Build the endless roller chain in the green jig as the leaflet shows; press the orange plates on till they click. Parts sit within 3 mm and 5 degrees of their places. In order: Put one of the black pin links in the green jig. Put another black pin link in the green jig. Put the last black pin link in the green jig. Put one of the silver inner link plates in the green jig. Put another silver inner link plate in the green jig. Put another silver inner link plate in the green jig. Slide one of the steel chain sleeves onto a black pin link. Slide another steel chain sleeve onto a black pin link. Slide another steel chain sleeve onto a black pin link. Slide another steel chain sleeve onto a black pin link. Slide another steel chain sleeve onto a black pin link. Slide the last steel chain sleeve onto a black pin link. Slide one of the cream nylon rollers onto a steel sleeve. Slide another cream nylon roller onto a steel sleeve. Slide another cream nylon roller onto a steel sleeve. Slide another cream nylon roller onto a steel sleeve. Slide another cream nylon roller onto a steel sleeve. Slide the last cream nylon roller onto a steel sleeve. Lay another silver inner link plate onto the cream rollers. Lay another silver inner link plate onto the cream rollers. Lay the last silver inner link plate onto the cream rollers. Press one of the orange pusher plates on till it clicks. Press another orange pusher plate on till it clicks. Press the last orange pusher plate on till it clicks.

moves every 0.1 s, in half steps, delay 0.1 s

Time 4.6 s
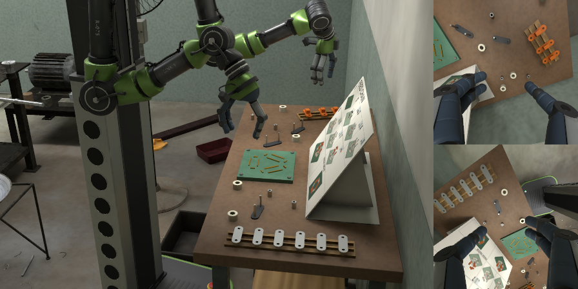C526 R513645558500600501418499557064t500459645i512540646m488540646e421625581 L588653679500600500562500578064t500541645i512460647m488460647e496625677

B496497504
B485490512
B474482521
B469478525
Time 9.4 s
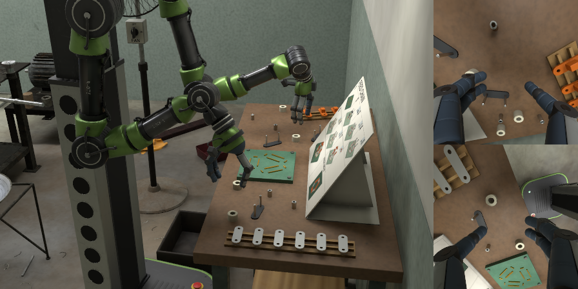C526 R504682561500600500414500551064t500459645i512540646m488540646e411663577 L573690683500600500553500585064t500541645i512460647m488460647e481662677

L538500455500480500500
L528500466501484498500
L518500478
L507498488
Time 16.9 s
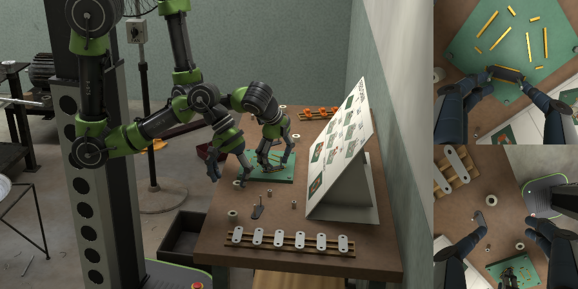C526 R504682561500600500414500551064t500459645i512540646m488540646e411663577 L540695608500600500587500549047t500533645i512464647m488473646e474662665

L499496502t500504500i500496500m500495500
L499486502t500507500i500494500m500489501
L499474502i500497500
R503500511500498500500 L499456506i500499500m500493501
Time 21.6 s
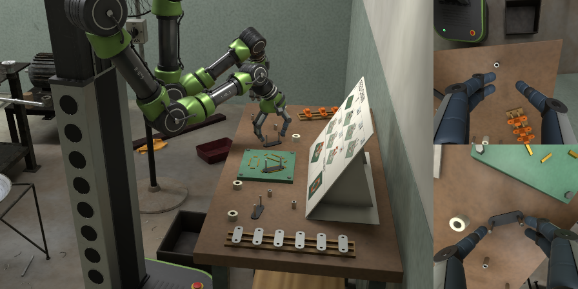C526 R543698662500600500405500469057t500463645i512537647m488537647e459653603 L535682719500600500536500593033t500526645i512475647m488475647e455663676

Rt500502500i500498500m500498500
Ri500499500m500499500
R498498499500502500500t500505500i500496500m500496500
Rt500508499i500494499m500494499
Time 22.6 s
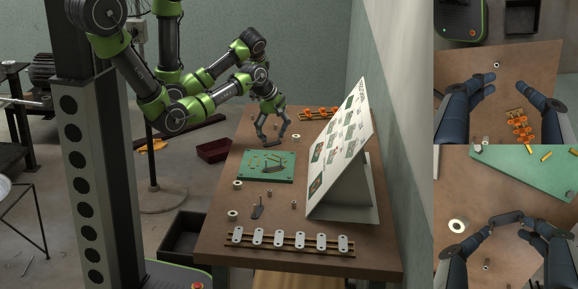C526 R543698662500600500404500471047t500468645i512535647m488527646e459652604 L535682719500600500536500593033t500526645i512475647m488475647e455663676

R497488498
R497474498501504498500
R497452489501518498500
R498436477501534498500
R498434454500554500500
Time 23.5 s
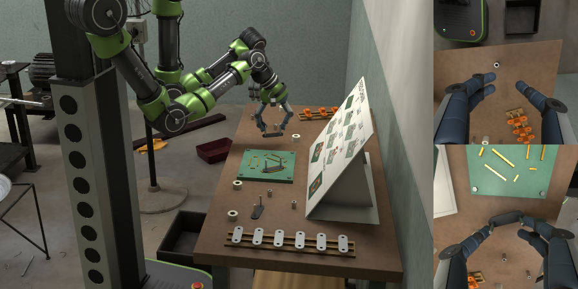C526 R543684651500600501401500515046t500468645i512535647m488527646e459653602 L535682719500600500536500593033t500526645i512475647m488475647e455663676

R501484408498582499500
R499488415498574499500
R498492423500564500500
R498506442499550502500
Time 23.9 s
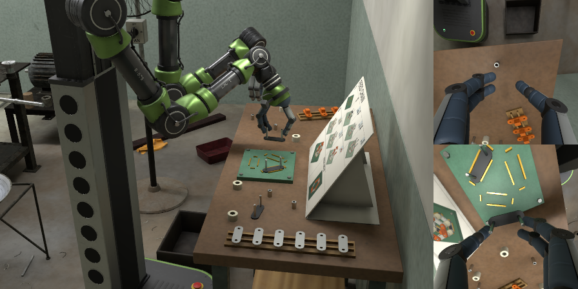C526 R543682637501600501416500554046t500468645i512535647m488527646e460653600 L535682719500600500536500593033t500526645i512475647m488475647e455663676

R498520458499540502500
R498540477497528501500
R496552491497518501500
R497550498
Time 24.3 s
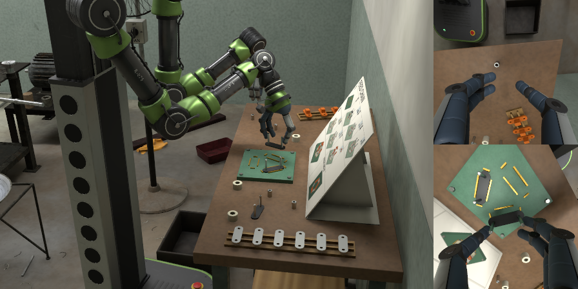C526 R543685629500600500434500575046t500468645i512535647m488527646e461653599 L535682719500600500536500593033t500526645i512475647m488475647e455663676

R498536499
R498518499
R498506499501500498500
hold
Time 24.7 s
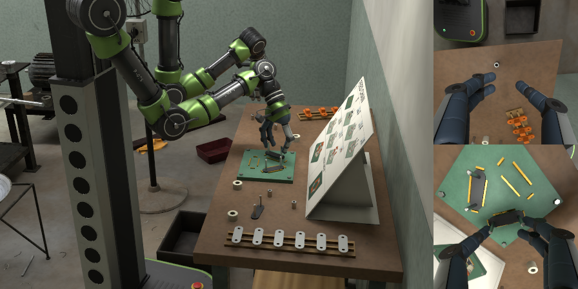C526 R543692629500600499436500577046t500468645i512535647m488527646e460654598 L535682719500600500536500593033t500526645i512475647m488475647e455663676

hold
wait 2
R500498500
R502498501502498501500
R503500502
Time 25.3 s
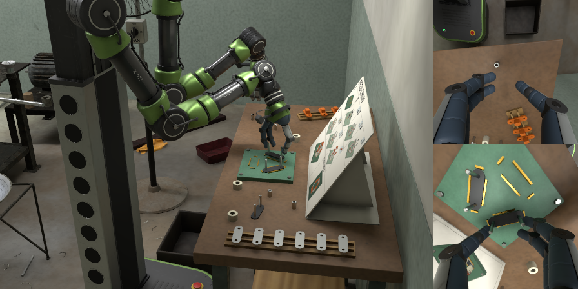C526 R544692629501600500436501577046t500468645i512535647m488527646e460654598 L535682719500600500536500593033t500526645i512475647m488475647e455663676

R502502501
R497504501500498500500
R496506500
R496508500
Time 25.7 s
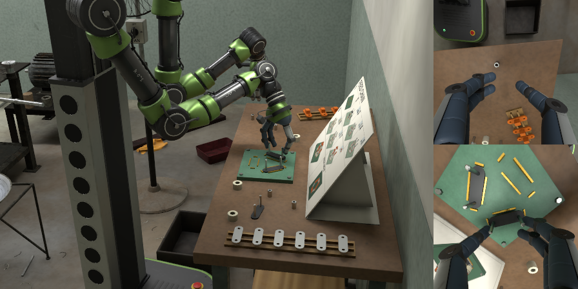C526 R544693629500600500435500576046t500468645i512535647m488527646e460653598 L535682719500600500536500593033t500526645i512475647m488475647e455663676

R498508499
R498506499
R498504499
hold
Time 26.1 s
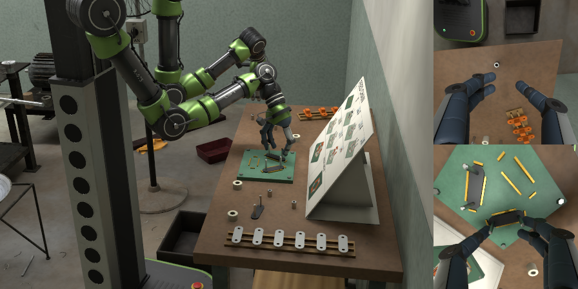C526 R544694629500600500435500576046t500468645i512535647m488527646e460653598 L535682719500600500536500593033t500526645i512475647m488475647e455663676

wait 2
Rt500503500i500495500
R498498499t500501500i500500501
Rt500498500i500502500m500502500
Rt500497500i500503500m500503500
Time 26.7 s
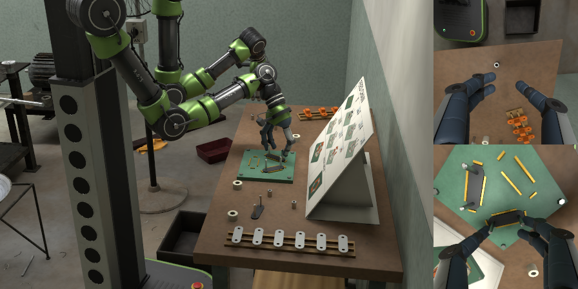C526 R544695629500600500435500576048t500467645i512536647m488527646e460654598 L535682719500600500536500593033t500526645i512475647m488475647e455663676

Rt500496500i500504499m500505500
R497496501t500493500i500506499m500511500
R496484500i500503499 L497498498
R497472498500502500500i500501500m500508501
R495456490500510500500i500499500
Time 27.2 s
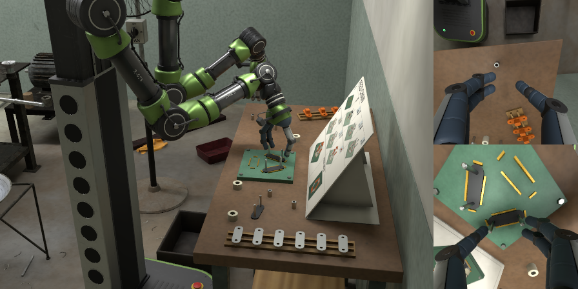C526 R544693629500600500435500576063t500460645i512541646m488537646e460653598 L535682719500600500536500593033t500526645i512475647m488475647e455663676

R492448479502520497500
R484456454509532482500m500501500
R474472432518544464500
R468492423527558449500
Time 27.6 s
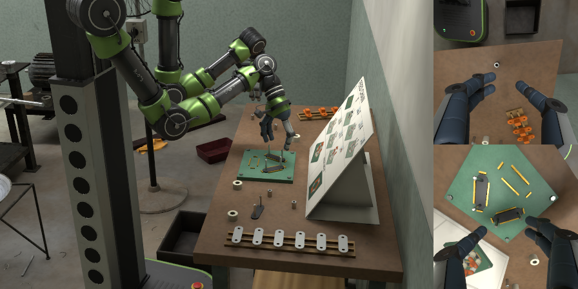C526 R543686625506600503445501584065t500459645i512541646m488540647e456656595 L535683719500600500536500593033t500526645i512475647m488475647e455663676

R468500428538568439500
R471504437545578439500
R474506444552582443500
R479506447559586455500
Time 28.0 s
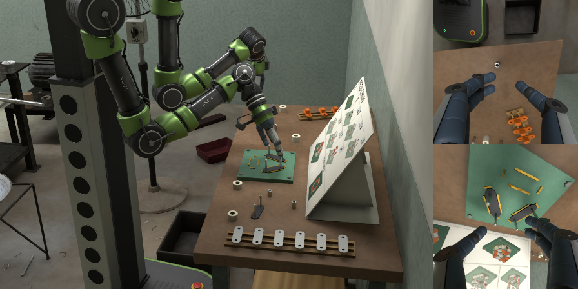C526 R539686613543589515483492598065t500459645i512541646m488540647e437662583 L534682719500600500536500593033t500526645i512475647m488475647e455663676

R481506451565588468500
R483504452570588483500
R484504454574588495500
R484504454576586503500
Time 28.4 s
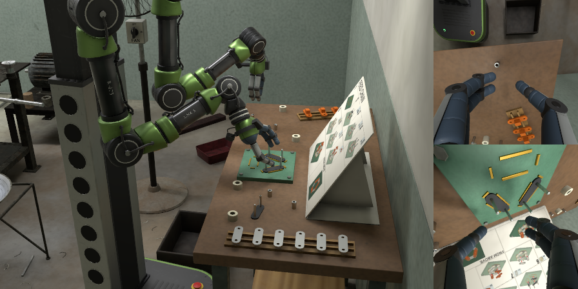C526 R536686605567573517527455585065t500459645i512541646m488540647e428663577 L535682719500600500536500593033t500526645i512475647m488475647e455663676

R484502457578586507500
R483502456576586510500
R484502454577586513500
R483502452576584515500
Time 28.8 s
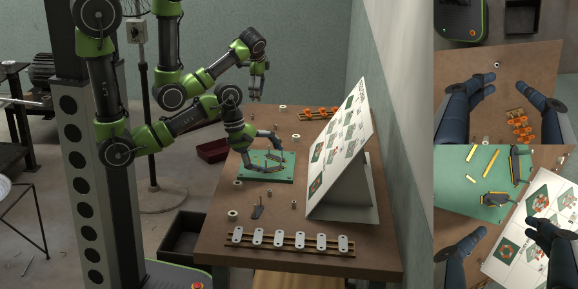C526 R534687597572568513561428533065t500459645i512541646m488540647e425663576 L535682719500600500536500593033t500526645i512475647m488475647e455663676

R483504452576584515500
R484502454576586515500
R484502457576586515500
R485502460576586517500
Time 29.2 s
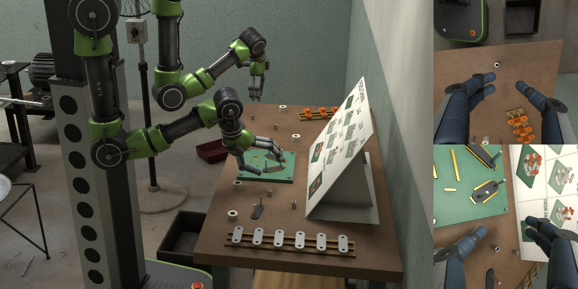C526 R532688589572569508567434466065t500459645i512541646m488540647e421663576 L535682719500600500536500593033t500526645i512475647m488475647e455663676

R486502458573586520500
R486500458568588526500
R485500455563590535500
R487500454554590546500
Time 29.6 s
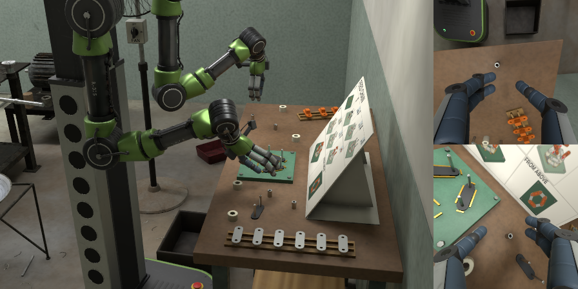C526 R529688582565576503542468415065t500459645i512541646m488540647e418663577 L534682719500600500536500593033t500526645i512475647m488475647e455663676

R489500453545588556500
R490500451536584563500
R490500451528582567500
R487502449522574563500
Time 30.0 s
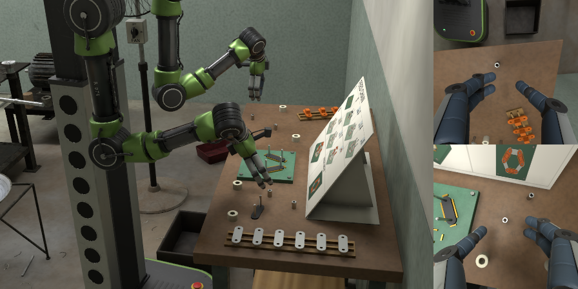C526 R527689573537593499497500400065t500459645i512541646m488540647e428663575 L534682719500600500536500593033t500526645i512475647m488475647e455663676

R486502447514564556500
R483502440509552541500
R481502436505544529500
R481502443502534515500
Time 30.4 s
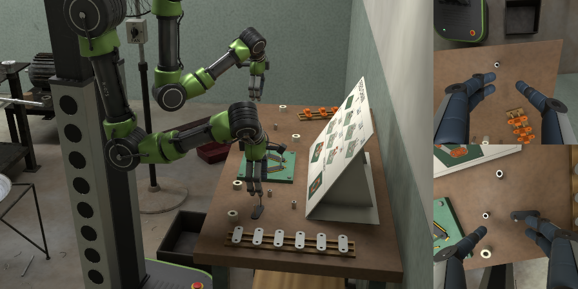C526 R524689564505600500460502408065t500459645i512541646m488540647e437663572 L535682719500600500536500593033t500526645i512475647m488475647e455663676

R485502460500526507500
R491502480499516502500
R495500492
hold
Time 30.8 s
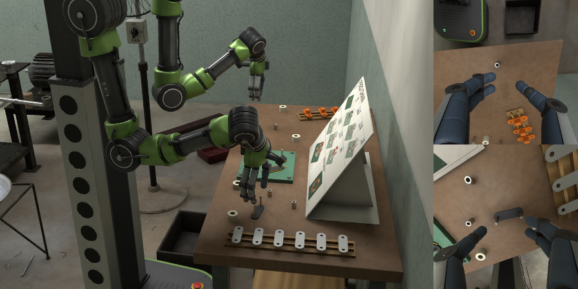C526 R522690557500600500447500415065t500459645i512541646m488540647e436663571 L534682719500600500536500593033t500526645i512475647m488475647e455663676

hold
hold
R497508498500498500500
R495518497500496500500
R493532496
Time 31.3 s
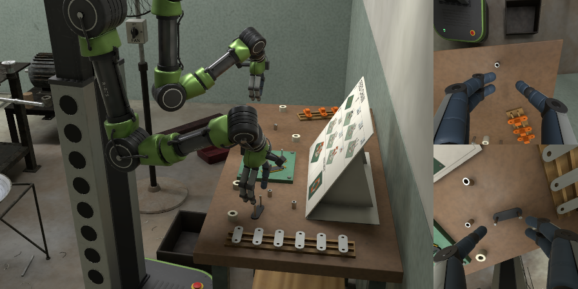C526 R522690557500600500446500416065t500459645i512541646m488540647e436663571 L534682719500600500536500593033t500526645i512475647m488475647e455663676

R495540497
R497536498500498500500
R498526499t500504500i500496500m500496500
R498514499500500500500t500511500i500488500m500489500
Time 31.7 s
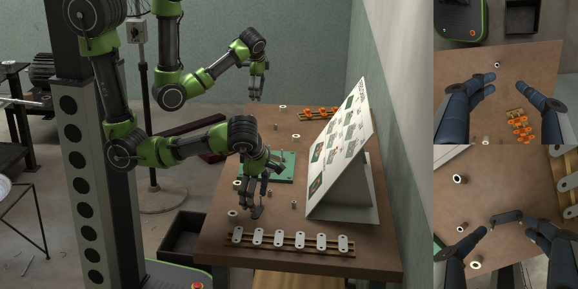C526 R522697557500600500448500415065t500459645i512541646m488540647e434663572 L534682719500600500536500593033t500526645i512475647m488475647e455663676

Rt500504500i500497500m500497500
R499500502500502500500t500502500i500498500m500498500
Rt500501500i500499500m500499500
R499498502500502500500t500505499i500496499m500496499
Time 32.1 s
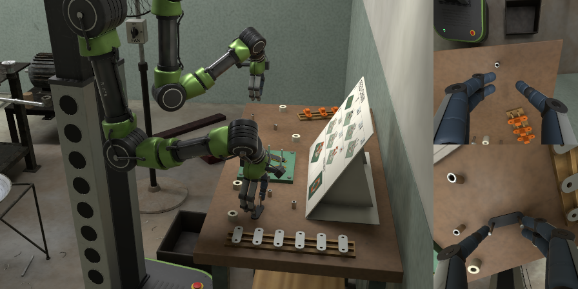C526 R522698557500600500448500415054t500464645i512536647m488535647e434663572 L534682719500600500536500593033t500526645i512475647m488475647e455663676

Rt500508499i500494499m500493499
Ri500494499m500495499
Ri500493499
Ri500491499m500497500
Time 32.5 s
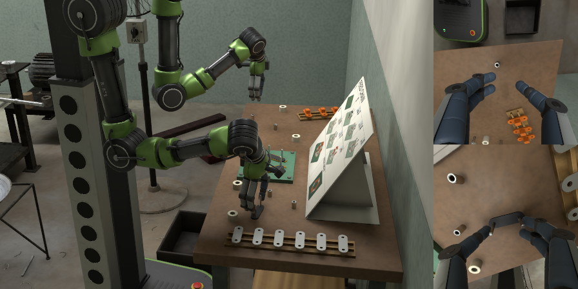C526 R522698557500600500447500415048t500468645i512536646m488528646e434663572 L534682719500600500536500593033t500526645i512475647m488475647e455663676

hold
hold
R498488499
R497474501
R498452511
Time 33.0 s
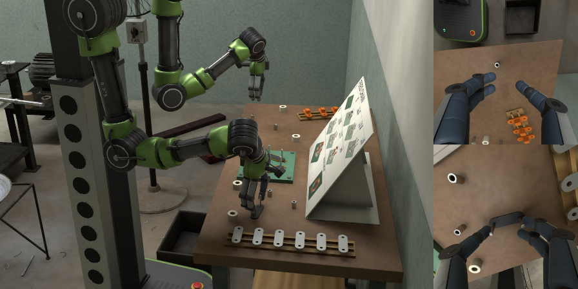C526 R522697557500600500447500415047t500467645i512536646m488527646e434663572 L534682719500600500536500593033t500526645i512475647m488475647e455663676

R498438525500498500500
R499438551500494500500
R499450577500492500500
R501466604500490500500
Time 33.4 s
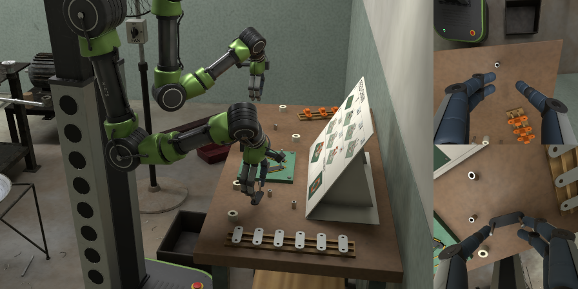C526 R522687564500600500449500414047t500467645i512536646m488527646e436663572 L534682719500600500536500593033t500526645i512475647m488475647e455663676

R500478620500490500500
R501486630500490500500
R500488632502488501500
R501488633503488499500
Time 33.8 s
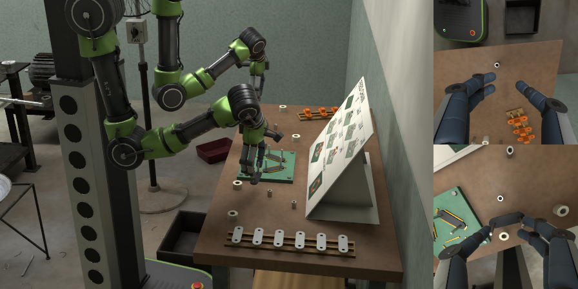C526 R522684585499600499455499411047t500467645i512536646m488527646e436663575 L534682719500600500536500593033t500526645i512475647m488475647e455663676

R500486632503488499500
R501488630501490498500
R500488625501490498500
R500492613501490498500
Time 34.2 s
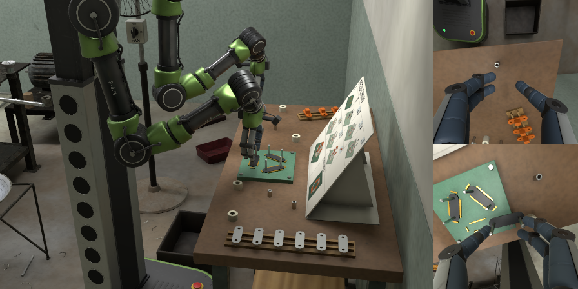C526 R523682608500600499461499408047t500467645i512536646m488527646e439662579 L535682719500600500536500593033t500526645i512475647m488475647e455663676

R499496596503492499500
R500508568502494501500
R499522542
R499542521
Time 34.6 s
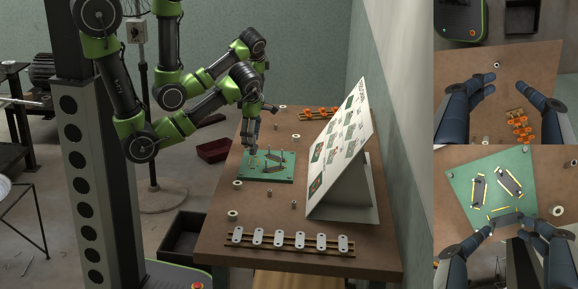C526 R523683622499600500464499407047t500467645i512536646m488527646e442662582 L535682719500600500536500593033t500526645i512475647m488475647e455663676

R497554508501498498500
R497550501
R497536498
R498518499
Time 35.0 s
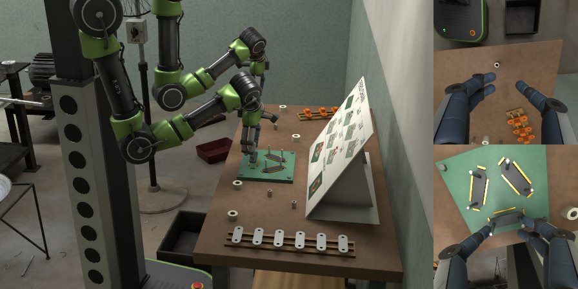C526 R523691623500600500465500406047t500467645i512536646m488527646e439662581 L534682719500600500536500593033t500526645i512475647m488475647e455663676

hold
R498500499
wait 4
R498500499
R500502500500502500500
